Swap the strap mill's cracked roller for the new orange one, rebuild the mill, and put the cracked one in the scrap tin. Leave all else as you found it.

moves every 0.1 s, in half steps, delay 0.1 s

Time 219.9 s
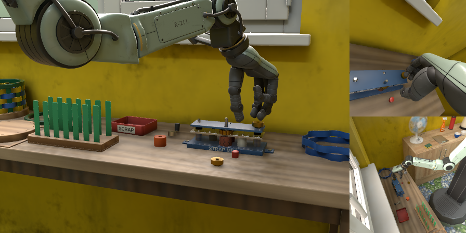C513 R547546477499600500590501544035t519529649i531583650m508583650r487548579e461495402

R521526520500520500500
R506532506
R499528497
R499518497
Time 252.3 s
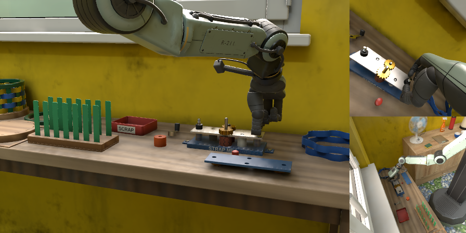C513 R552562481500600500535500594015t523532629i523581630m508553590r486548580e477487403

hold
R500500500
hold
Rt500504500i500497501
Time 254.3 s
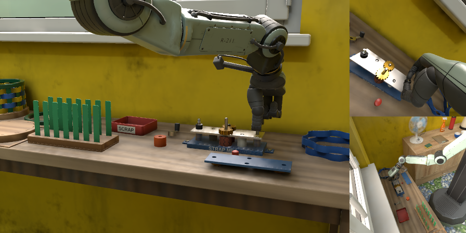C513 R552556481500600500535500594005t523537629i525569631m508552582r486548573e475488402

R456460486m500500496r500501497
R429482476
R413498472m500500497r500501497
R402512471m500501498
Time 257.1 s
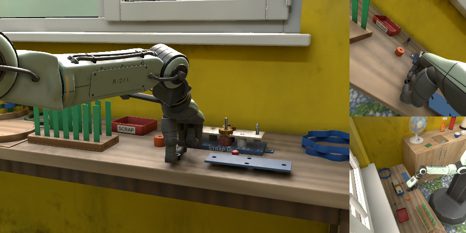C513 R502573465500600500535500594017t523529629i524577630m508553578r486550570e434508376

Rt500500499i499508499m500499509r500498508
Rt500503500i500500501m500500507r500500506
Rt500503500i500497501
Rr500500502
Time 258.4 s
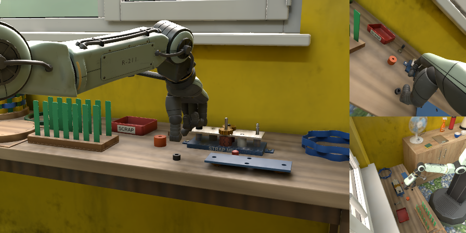C513 R506558473500600500535500594016t522532629i523581631m508552589r487548580e441506384

R539460580
R537482576
R532514564
R521538541
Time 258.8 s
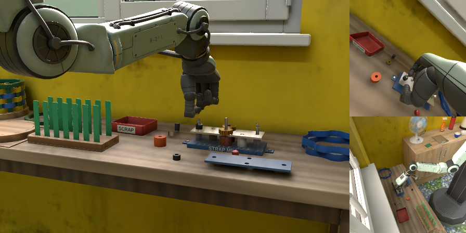C513 R515553490500600499535501594016t522532629i523581631m508552589r487548580e453500398

R508546515
R499538502
R498526499
R499514497
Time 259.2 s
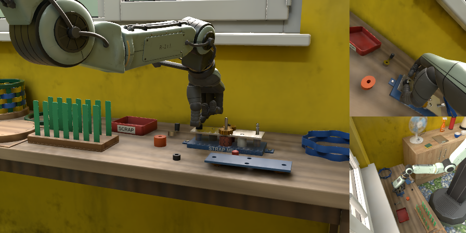C513 R517561494500600500535500594016t522532629i523581631m508552589r487548580e454499400

hold
hold
hold
Rt500501500i500499500
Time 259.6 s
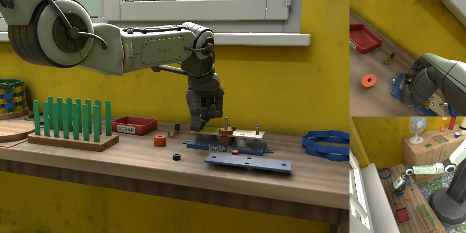C513 R517562494500600500535500594016t522532629i523581631m508552589r487548580e454499400

Rt500505500i500495500
hold
Ri501495500
Ri501495500
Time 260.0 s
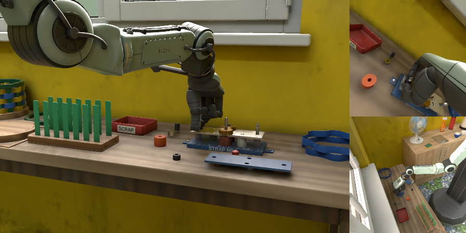C513 R517562494500600500535500594009t522536629i523576631m508552589r487548580e454499400

Rt500498500i501495500
Rt500496500i500495500
Ri500495500
Ri500495500
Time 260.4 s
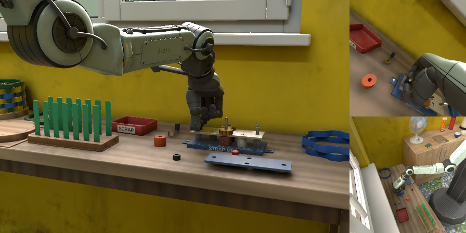C513 R517562494500600500535500594009t522533629i524570631m508552589r487548580e454499400

Rt500501500i500499500
Rt500504499i500498499m500500499r500500499
Rt501505498i501497497m500500496r500500496
R500500500i501497498
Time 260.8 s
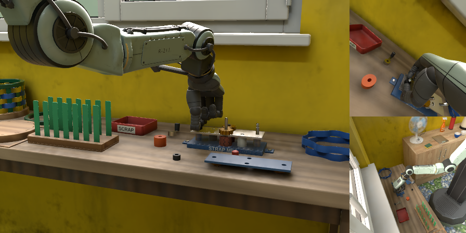C513 R517562494500600500535500594006t523536628i524569630m508552588r487548578e454499400

R500490500t500504499i501495498m500500496r500500496
R500476500m500500496r500500497
R500456500m500500496r500500497
R497440501m500500496r500501497
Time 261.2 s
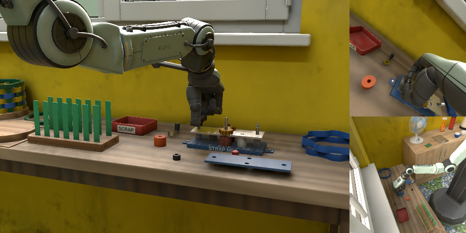C513 R517557494500600500535500594005t522537629i525569631m508552582r487548573e453499399

R468458488
R432494471m500500496r500501497
R414524461
R409538459m500501497r500501497
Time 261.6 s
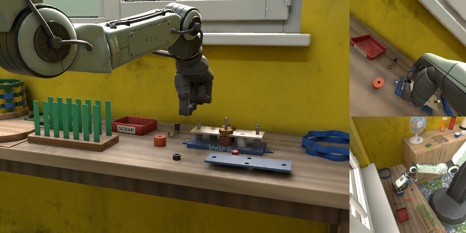C513 R505554489501600500535500594005t522537629i525569631m508552578r486550570e445504392

R411546460
R411548462
R413546463m500501499r500502499
R416544462
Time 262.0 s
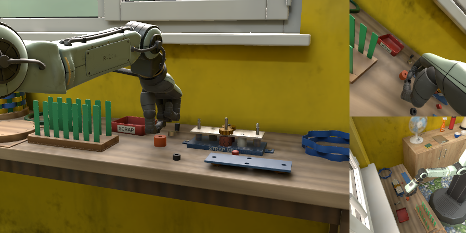C513 R485564480501600500535500594005t522537629i525569631m508554576r486551568e432508378

R434536470
R456530481
R478522491
R493518496
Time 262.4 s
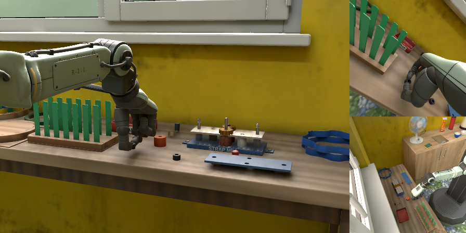C513 R474570475501600500535500594006t522537629i525569631m508554576r486552567e426509370

R498514499
R500508500
R500504500
hold
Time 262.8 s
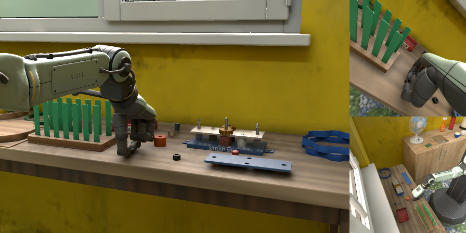C513 R474573475500600500535500594006t522537629i525569631m508554576r486552567e426509370

hold
Rt500502499i500496498
Rt500501499i500498499
Rt500499500i501500500
Ri500501500
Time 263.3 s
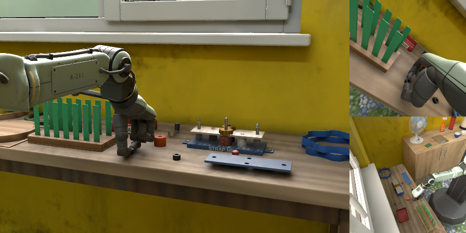C513 R474573475500600500535500594006t522536629i524570631m508554576r486552567e426509370

Rt500499500
Rt500499500i500501500
Rt500497500i500502500
Rt500493501i499508500m500499503r500499502
